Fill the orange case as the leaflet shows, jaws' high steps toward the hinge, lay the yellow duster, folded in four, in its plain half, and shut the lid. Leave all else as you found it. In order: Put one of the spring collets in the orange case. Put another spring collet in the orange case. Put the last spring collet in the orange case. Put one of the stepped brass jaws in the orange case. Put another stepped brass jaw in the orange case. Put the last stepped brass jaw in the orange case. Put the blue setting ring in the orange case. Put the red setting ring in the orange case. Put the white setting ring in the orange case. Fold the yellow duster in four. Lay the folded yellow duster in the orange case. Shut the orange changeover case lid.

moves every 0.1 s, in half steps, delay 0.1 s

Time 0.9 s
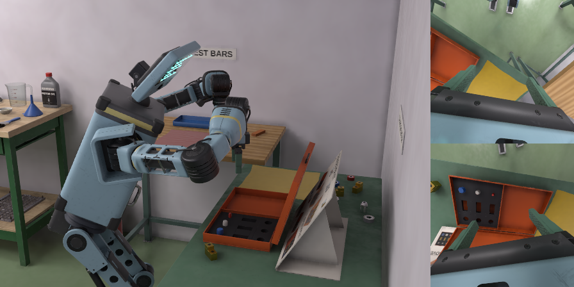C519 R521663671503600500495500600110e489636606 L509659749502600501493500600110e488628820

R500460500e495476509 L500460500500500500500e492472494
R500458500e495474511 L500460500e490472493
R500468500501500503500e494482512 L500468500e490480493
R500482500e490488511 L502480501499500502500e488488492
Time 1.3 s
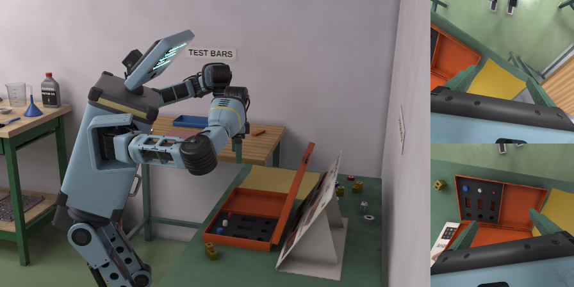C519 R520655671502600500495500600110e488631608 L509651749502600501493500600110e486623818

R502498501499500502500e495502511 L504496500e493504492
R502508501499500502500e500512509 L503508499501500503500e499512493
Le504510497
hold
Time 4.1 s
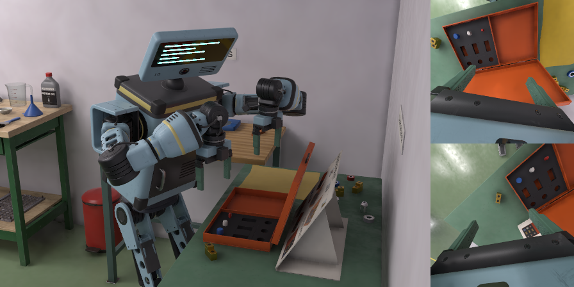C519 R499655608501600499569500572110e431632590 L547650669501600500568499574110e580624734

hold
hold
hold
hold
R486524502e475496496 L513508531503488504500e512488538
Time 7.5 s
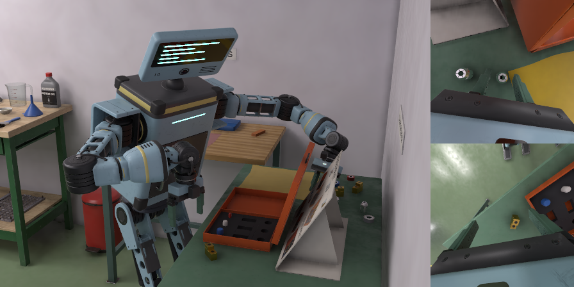C519 R478687612500600500569500573110e405639589 L602711707463586466433500574047e582643788

hold
hold
L499500502500500500469
hold
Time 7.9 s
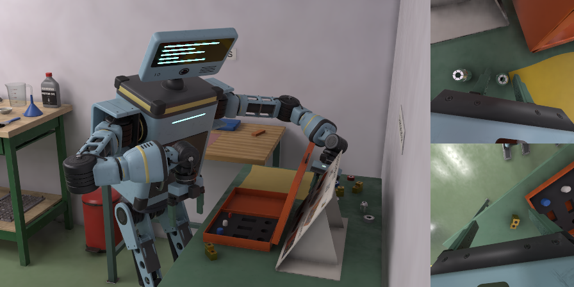C519 R478687612500600500569500573110e405639589 L602711706463586466433500574039e582643788

L500500500
hold
hold
hold
L496474516501510498500
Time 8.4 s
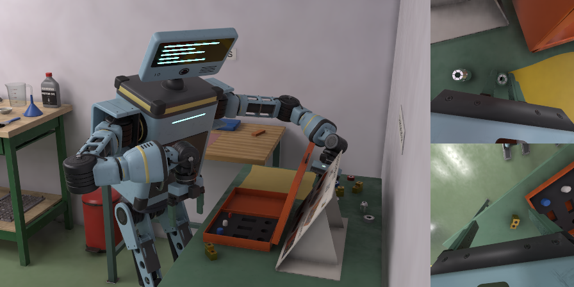C519 R478687612500600500569500573110e405639589 L602711707463586466433500574024e582643788

L488448537502524496500
L464438562503548495500
L438446583505570491500
L429456583505580487500e484472541
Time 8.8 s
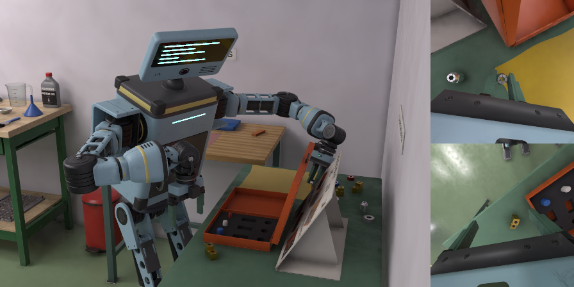C519 R478687612500600500569500573110e405639589 L594700719458589481461501592024e579638796

L429462569506582483500
L431470548503582481500
L434478529500582482500
L438480507496584482500
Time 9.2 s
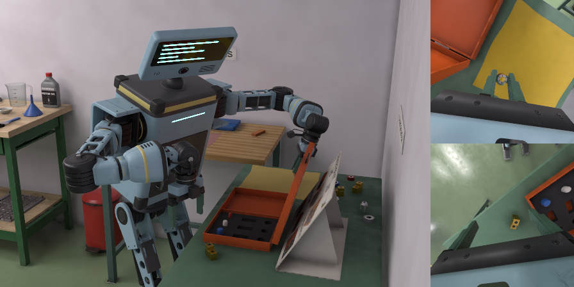C519 R478687612500600500569500573110e405639590 L579693730468594506521501598024e577635801

L440484490495584484500
L444488474494584490500e520494456
L448490462495582493500e525494443
L455492452496582495500e527496430
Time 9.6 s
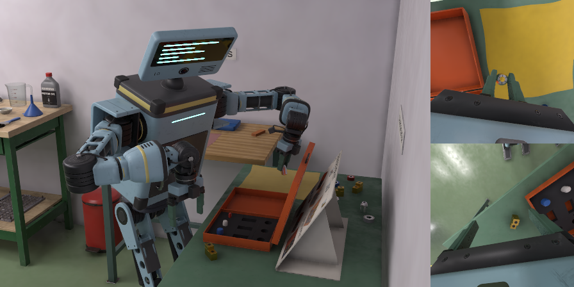C519 R478687612500600500569500573110e405639589 L567690725485597517575500566024e581634793

L458494445496584498500e525498416
L464498439499582502500e521500405
L469500433502582501500e516500398
L476504427504582500500e511500391
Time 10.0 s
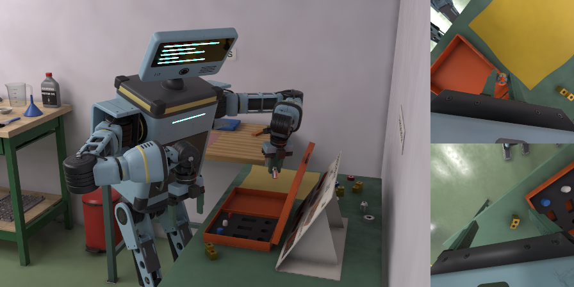C519 R478687612500600500569500573110e405639589 L559689712498597523600500509024e585634773

L480506425507582499500e503500389
L482506421507582499500e496482390
R500498500500500500500 L486504417506584496500e486470392
L491508417508582493500e480482398
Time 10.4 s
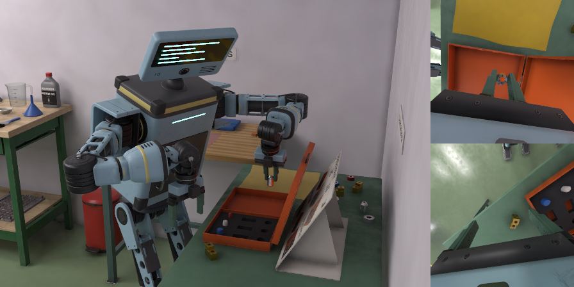C519 R478687612500600500569500573110e405639589 L555691695515596525586500449024e585631749

L492508415509582491500e476490407
L493508413507582490500e471492416
L493508409505584489500e469490424
L491510408502582487500e470492435
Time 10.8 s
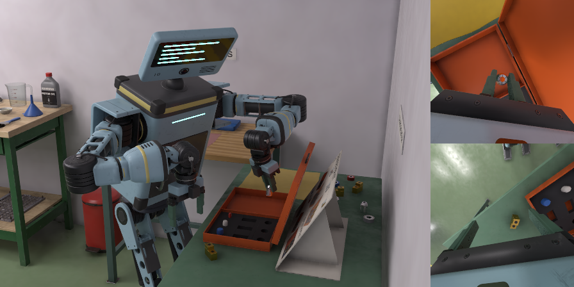C519 R478687612500600500569500573110e405639589 L553693675535592515539500408024e578628729

L491512408500582487500e472494445
L492516406498582486500e474494455
R500500500 L492526410498576486500e478506464
L493536438496552491500e488528480
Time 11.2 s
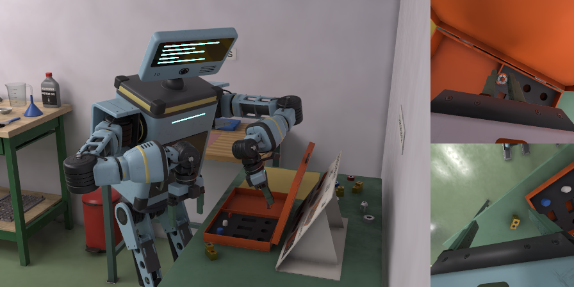C519 R478687612500600500569500573110e405639589 L551697655547588491481501402024e572628719

L497546471497524496500
L499534493498508499500
hold
hold
